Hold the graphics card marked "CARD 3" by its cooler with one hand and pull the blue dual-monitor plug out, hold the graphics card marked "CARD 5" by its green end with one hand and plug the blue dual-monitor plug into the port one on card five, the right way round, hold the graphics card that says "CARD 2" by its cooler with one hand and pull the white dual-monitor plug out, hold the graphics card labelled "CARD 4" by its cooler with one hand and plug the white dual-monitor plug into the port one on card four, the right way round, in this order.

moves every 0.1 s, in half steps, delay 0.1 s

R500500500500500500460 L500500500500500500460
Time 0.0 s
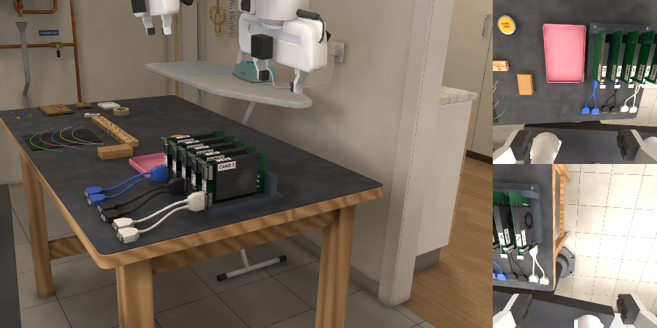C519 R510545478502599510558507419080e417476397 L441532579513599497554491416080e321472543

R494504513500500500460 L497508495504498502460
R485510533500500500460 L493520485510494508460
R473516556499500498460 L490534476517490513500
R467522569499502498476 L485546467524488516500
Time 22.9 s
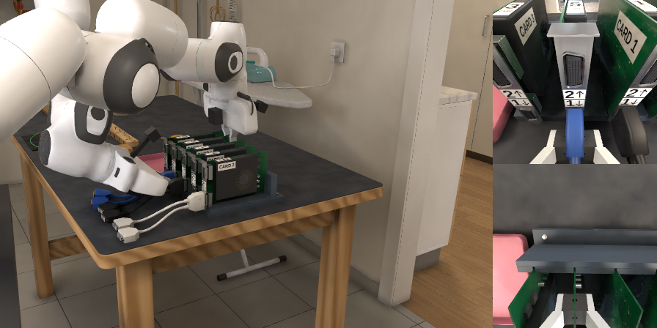C519 R487596561504600505553502415001e435535450 L450613536577541549553502415014e370487549

hold
R501500502502500499527 L499500498500500500516
hold
hold
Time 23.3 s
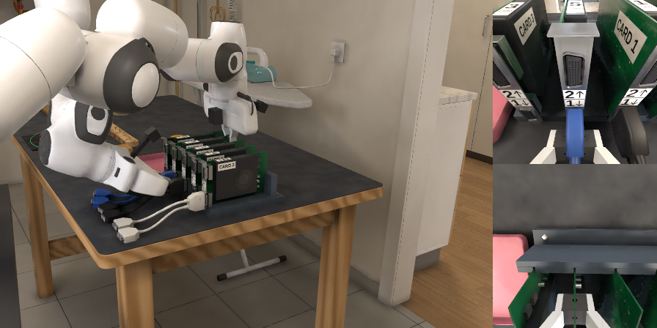C519 R487596561504600505553502415001e435534450 L450613536577541549553502415014e370487549

hold
hold
hold
hold
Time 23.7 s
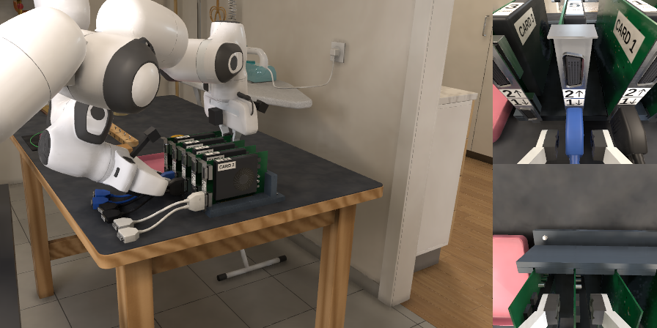C519 R488596561504600505553502415028e435534450 L450613536577541549553502415030e370487549

R500482500 L490488495
R500460500 L476470487
R499446487 L472456473
R500452469 L478454464
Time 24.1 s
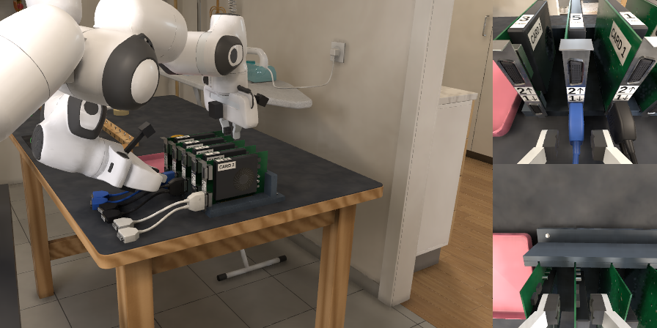C519 R487589560504600506553502415028e434530448 L446607533577541549553502415030e363482546

R505468443498500501500 L497466453499500503500
R503488423 L522482440496500505500
R504500411498500504500 L541494433496500505500
R503502405 L546498425496500505500
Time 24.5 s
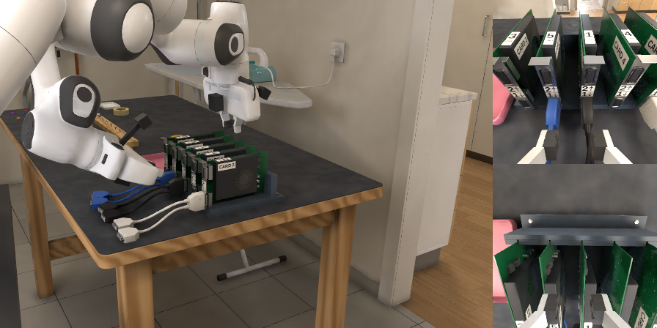C519 R488585545504600504553502415028e435509437 L449602521576544548553502415030e362482542

R504500406498500504500 L547500424496500505500
R503502405 L547500424496500505500
R502506412498502504500 L548508436496500505500
R502512419 L546516453498502504500
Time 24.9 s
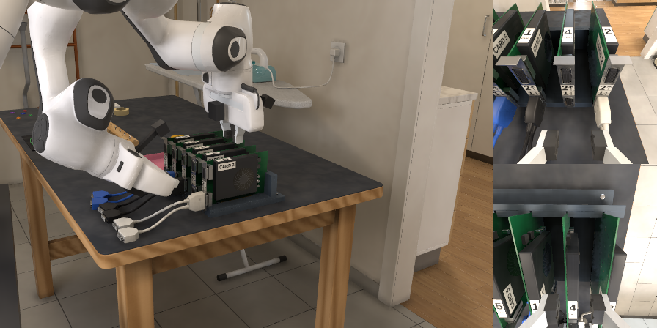C519 R489586524502600504553502415028e433495424 L460602505573549548554502416030e372488541

R501528443497500502500 L541530479
R500544469 L537540503e545540512
R499548491 L531540516
R501540497 L524532516
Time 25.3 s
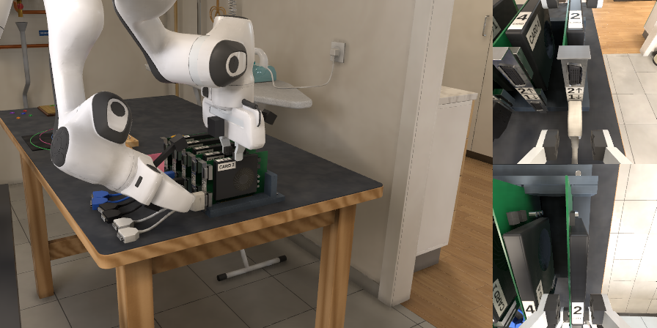C519 R489594516501600502553502415028e433493421 L468610503573550547553503415030e382497543

R499524498 L510518505
hold
hold
L501500502
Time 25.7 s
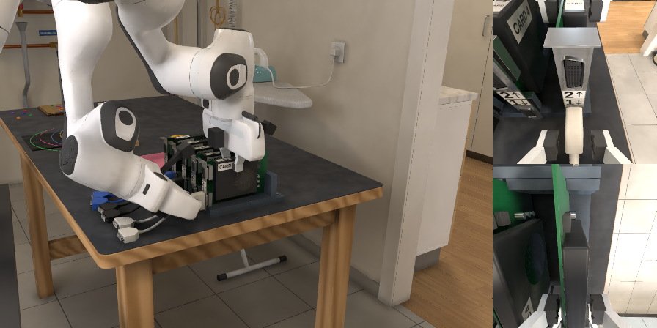C519 R489597516501600502553502415028e434494422 L469612504573550547553502415030e383498543

hold
hold
hold
hold
R500500500500500500472 L500500500498500501470
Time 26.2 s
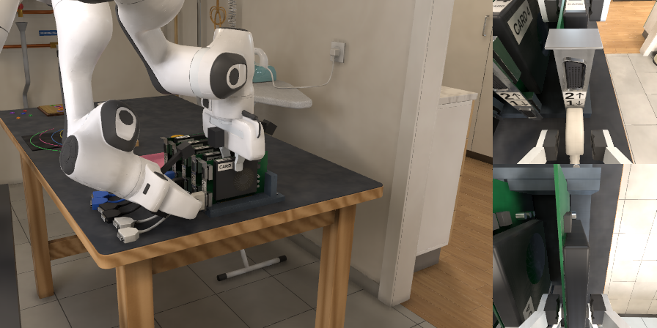C519 R489597516501600502553501415028e434494422 L469612504573550547553502415030e383498543

hold
hold
hold
hold
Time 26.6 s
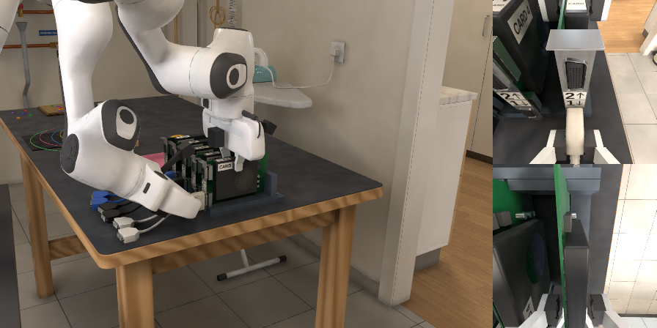C519 R489597516501600502553501415016e434494422 L469612504573550546553502415014e383498543

hold
hold
R503500501 L499500498
R504500502 L495500496
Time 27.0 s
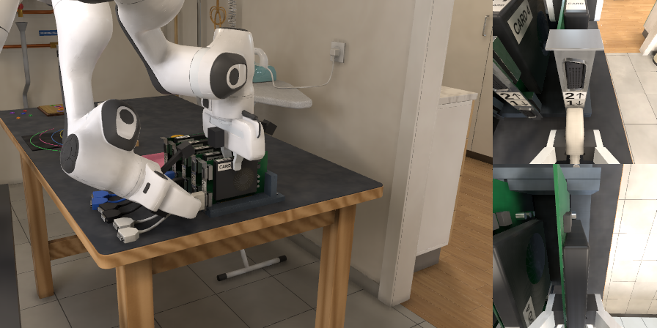C519 R489597516501600502553501415016e434494422 L469612504573550546553502415014e383498543

R507500503 L489500493
R509500506 L481502488
L475502482500500500500
L471504480
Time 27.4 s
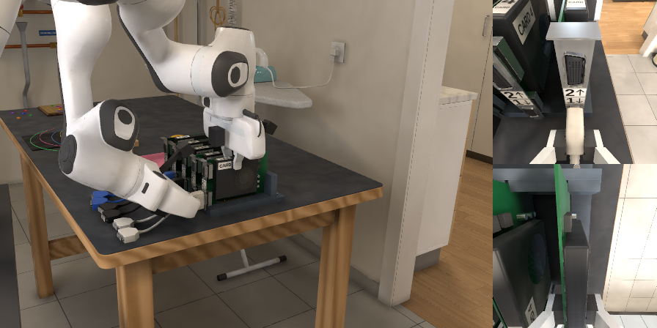C519 R489597516500600501553501415016e434495423 L468612504573549547553501415015e383498543

R507504500 L471504480
R503504498 L474504481
R502504499 L478502483
R505504501 L482502485
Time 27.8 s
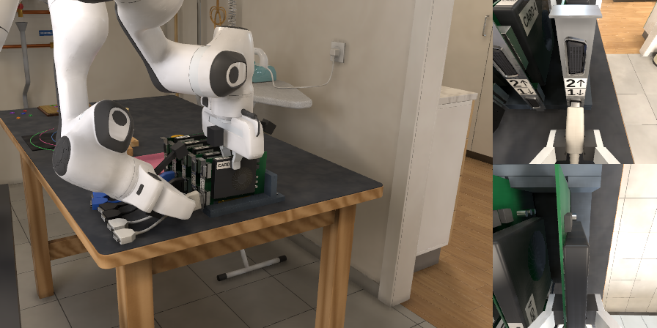C519 R488596516500600501553501415016e433494422 L466612503573550547553502415014e382497542

hold
hold
R515504505 L484502486
R519504507 L482502485
R520504509 L481504484
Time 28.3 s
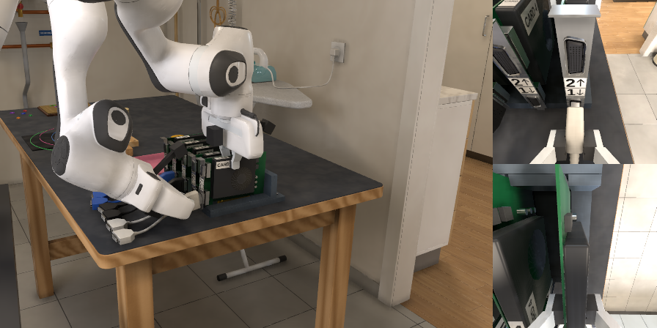C519 R488596516500600501553501415016e434494422 L466612503573549547553501415014e382497542

R519506507
R514506503 L478508483
R507506500
R506506499
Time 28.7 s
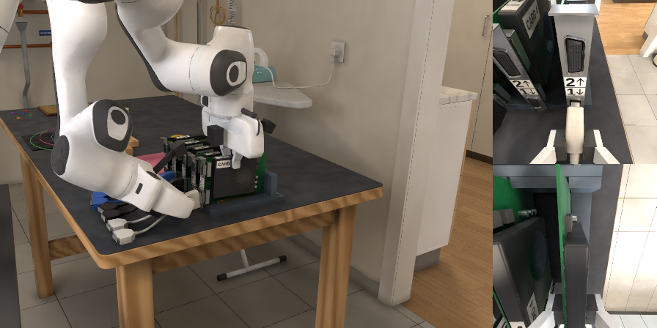C519 R488596516501600502553501415016e433494422 L466612503573549547553502415014e382497542

R507506500
hold
hold
L488506488497500507500
L493504493494500509500
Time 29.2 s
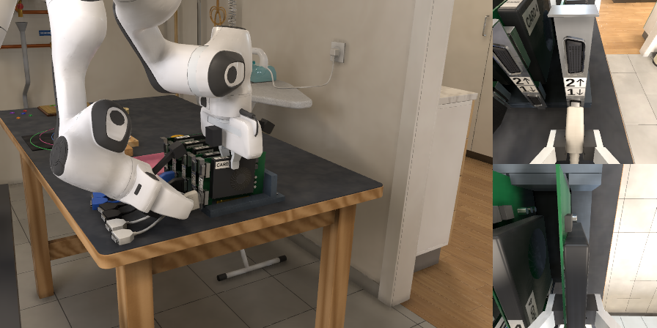C519 R488596516501600502553501415016e433494422 L466612502573550547553502415014e382497542

L498504497493500511500
L503504501493498511500
L505504501495498510500
L509502504494498509500
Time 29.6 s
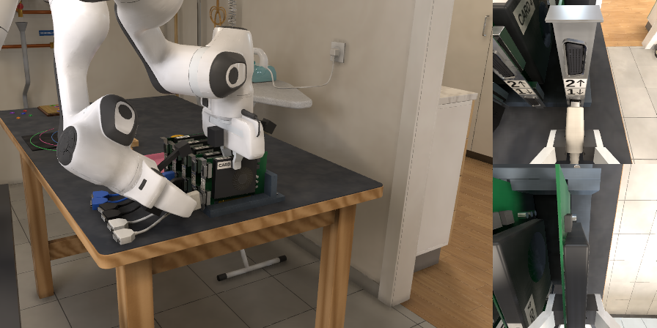C519 R489596516501600503553502415016e434494422 L467612503568557545554502416014e382497544

hold
hold
hold
hold
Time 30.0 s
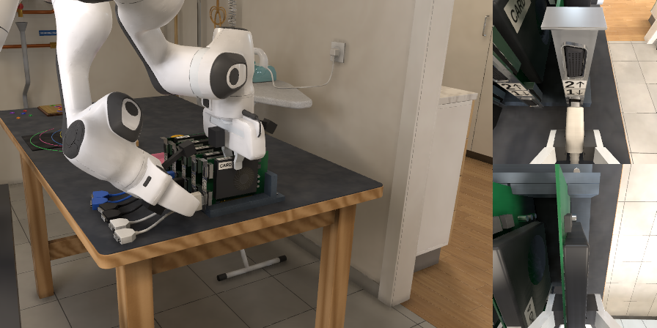C519 R489597516502600503553502415016e434494422 L467612503567560544554502416014e382497545

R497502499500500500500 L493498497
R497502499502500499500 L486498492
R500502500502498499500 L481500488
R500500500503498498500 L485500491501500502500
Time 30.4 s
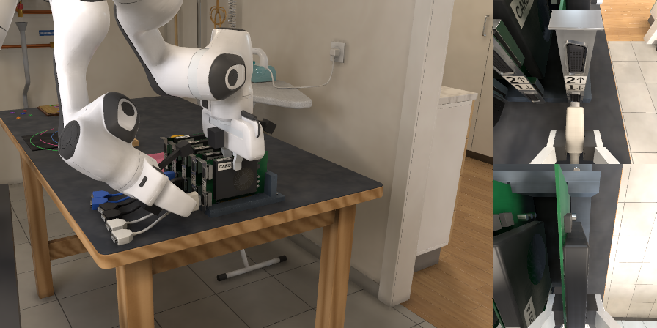C519 R489597516503600504553502415016e434494422 L465612501567559544554502416014e381496544

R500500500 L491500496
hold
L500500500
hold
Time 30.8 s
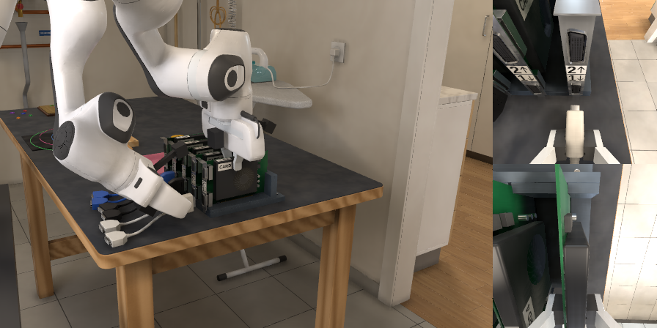C519 R489597516504600505553502415016e433493422 L464612501567560545554502416014e381496543

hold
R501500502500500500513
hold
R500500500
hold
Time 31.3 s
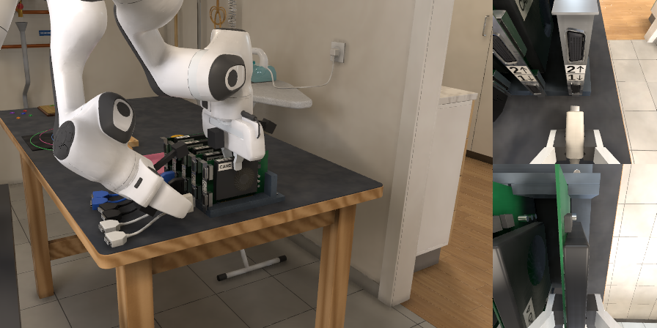C519 R489597516503600505553502415029e433494422 L464612501567560545554502416014e381496543

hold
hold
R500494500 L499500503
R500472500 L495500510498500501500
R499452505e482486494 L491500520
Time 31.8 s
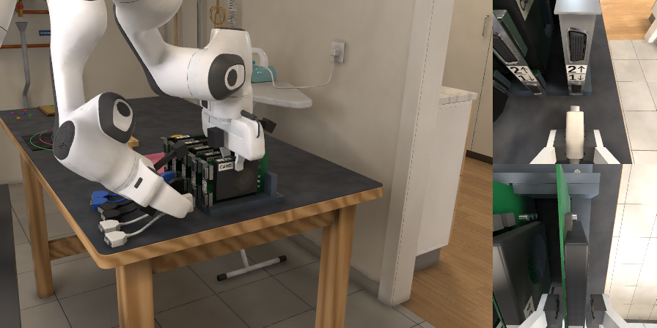C519 R489595516503600505553502415029e433493421 L463612502567560544554502416014e380495544

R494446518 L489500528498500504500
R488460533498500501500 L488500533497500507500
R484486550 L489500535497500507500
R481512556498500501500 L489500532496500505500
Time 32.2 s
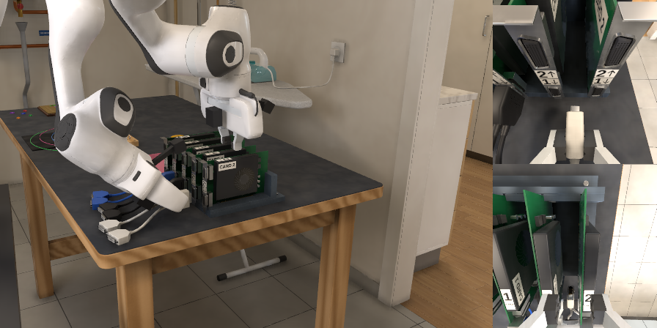C519 R487586523503600505553502415029e431493423 L460612508565563543554502416014e377492547

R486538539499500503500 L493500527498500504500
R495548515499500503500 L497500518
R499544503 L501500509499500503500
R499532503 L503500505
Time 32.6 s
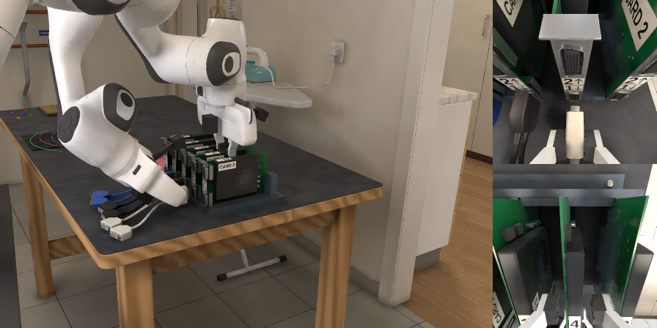C519 R485595528501600503553502415029e433499428 L460612513563565542554502416014e375490548

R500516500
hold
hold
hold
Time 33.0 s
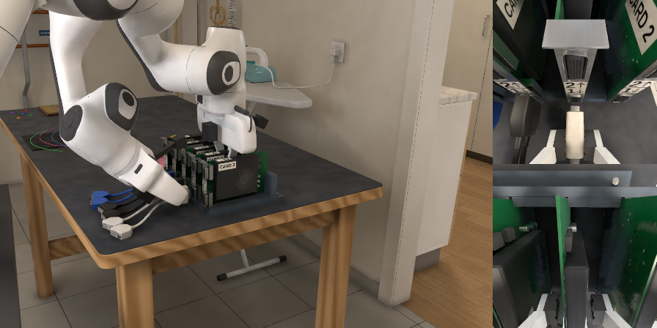C519 R485597528502600504553502415029e434499429 L460612513563565542554502416014e375491548

R500500500500500500471
hold
hold
hold
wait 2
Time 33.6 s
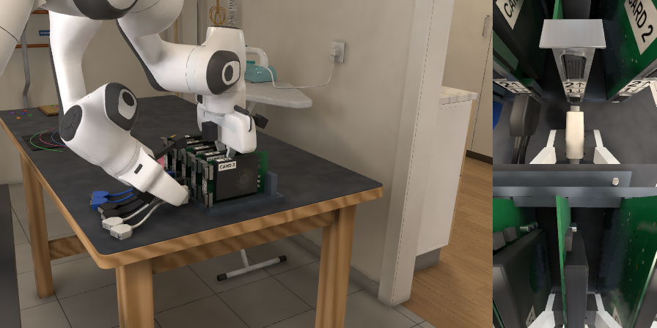C519 R485597528502600504553502415016e434499429 L460612513563565542554502416014e375491548

L501500502
L505498504e504502510
L509498506
L511500507
L510500505
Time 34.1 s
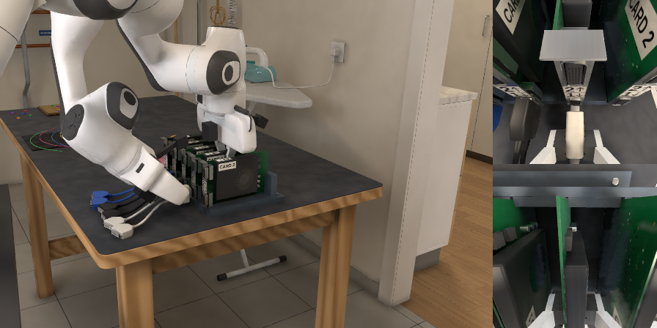C519 R485597528502600504553502415016e434499429 L461612514563565542554502416014e376491550

L510500505
L511498507
hold
hold
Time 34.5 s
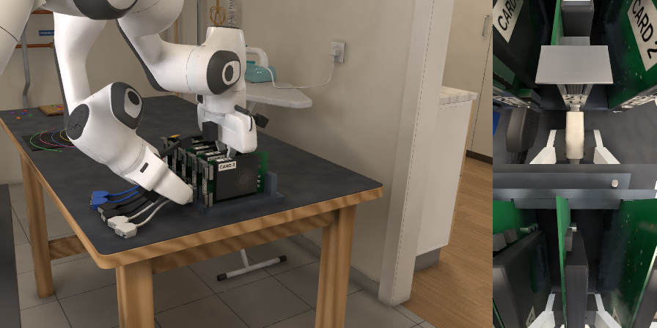C519 R486597528502600504553502415016e434499429 L463612515563566542554502416014e376492550

L514500508501500497500
L519500512
L522500513
L521500515
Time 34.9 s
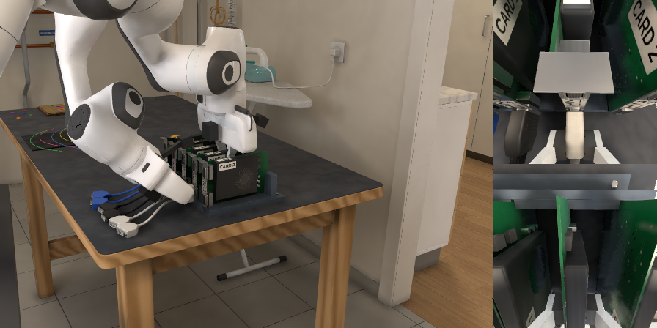C519 R486597528502600504553502415016e434499429 L463612515563566542554502416014e376492550

L520500514
L516500511
L506500506
L498500501
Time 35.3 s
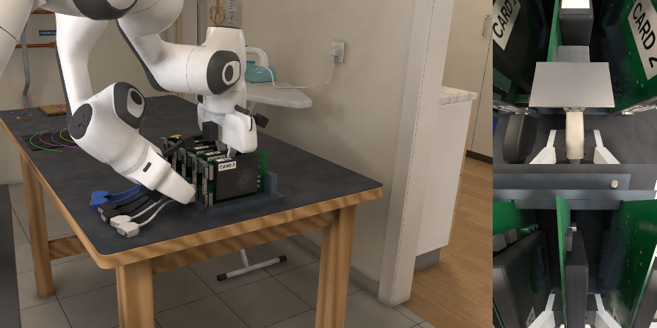C519 R486597528502600504553502415016e434499429 L464612515563566541553502415014e376492551

L493500497
L491500494
L492500495
hold
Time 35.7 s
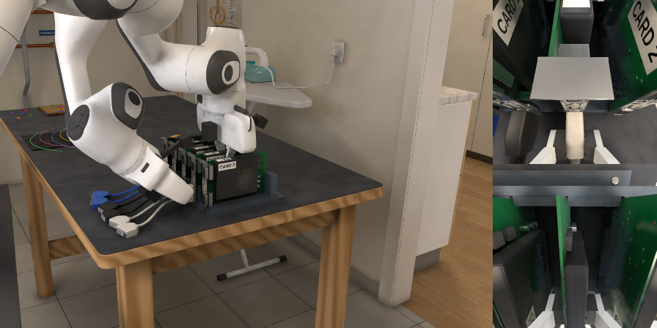C519 R485597528502600503553502415016e434499429 L463612515563565542554502416014e376492550

hold
hold
R500500500500500500500 L500500500
hold
L500500500500500500500
hold
R500500500500500500513 L500500500500500500516
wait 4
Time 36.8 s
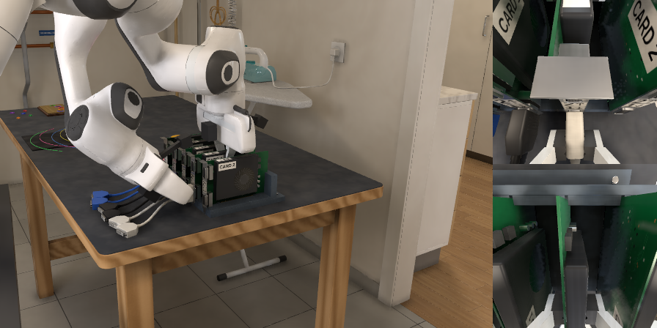C519 R485597528502600503553502415029e434499429 L463612515564565542554502416030e376492550

hold
R500494500 L495494496
R503476501 L482478490
R503456501 L470460481
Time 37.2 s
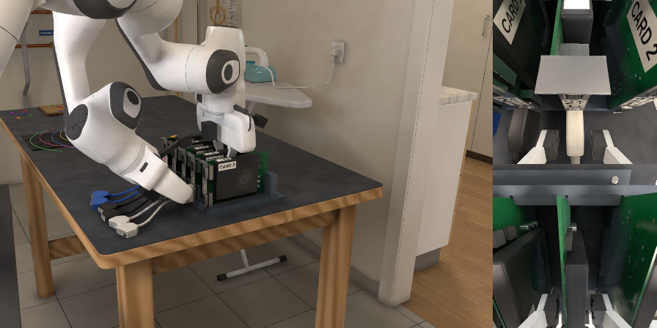C519 R485595528502600503553502415029e433499428 L461610514564565542554502416030e374490549

R500440500 L461446475
R500434500 L457438472
R500430500 L456434473
R500434500 L458440474
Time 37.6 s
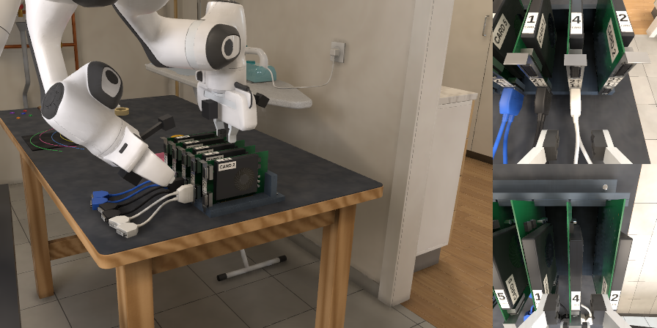C519 R485581528502600504553502415029e431494425 L452597508564565542553502415030e359480543

R500446500 L466450479
R500462500 L476464484
R500484500 L489482493
hold
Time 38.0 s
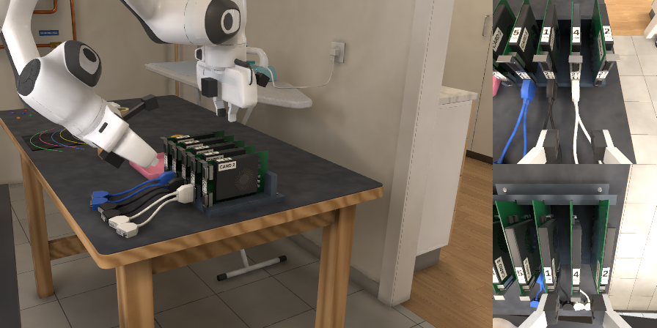C519 R485572528502600503553502415029e430492423 L446589504564565542554502416030e348476537

hold
hold
hold
hold
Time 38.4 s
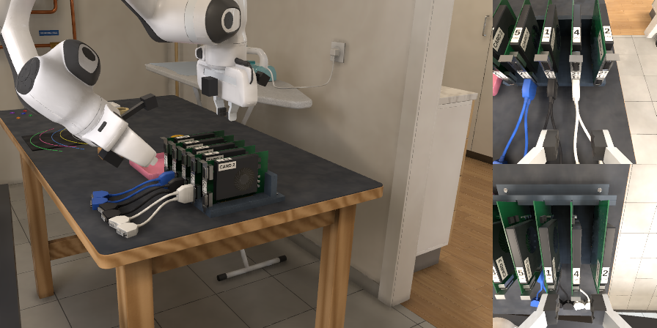C519 R485572528502600503553502415029e430493423 L446589505564565542554502416030e348476537

hold
hold
hold
hold
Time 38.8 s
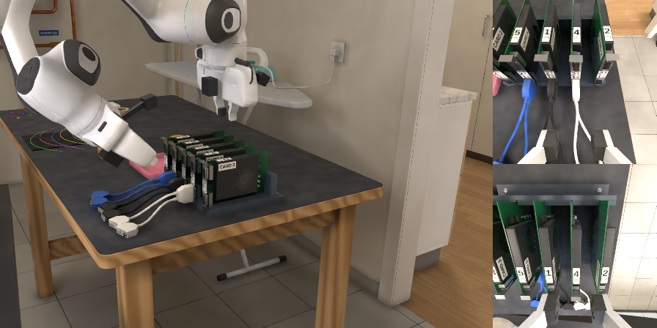C519 R485572528502600503553502415029e430493423 L446589505564565542554502416030e348476537

hold
hold
hold
hold
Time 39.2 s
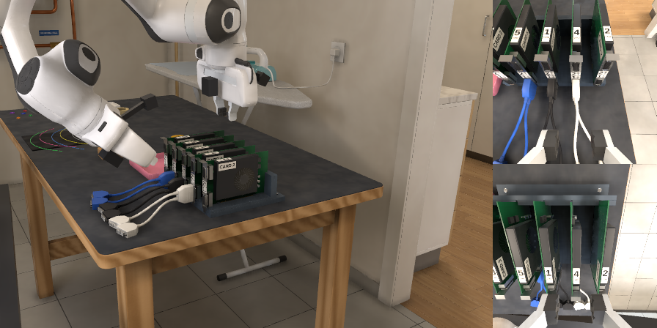C519 R485572528502600503553502415029e430493423 L446589505564565542554502416030e348476537

done
